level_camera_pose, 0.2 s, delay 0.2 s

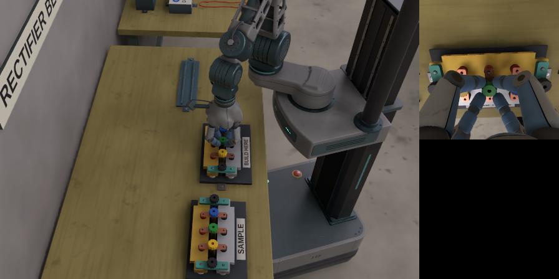R 53 1050 943, 0 100 0, 76 -1 66, 24, tips 0 -21 157, 22 0 158, 0 22 157, -21 0 157. Base. Camera 1122, 1 75 67, 100 -1 0
R513762486500600500576499566024t500500500i500500500m500500500r500500500 B500500500

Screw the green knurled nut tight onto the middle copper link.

R513763486500600500592500540007t500507497i489500495m500490496r510500496
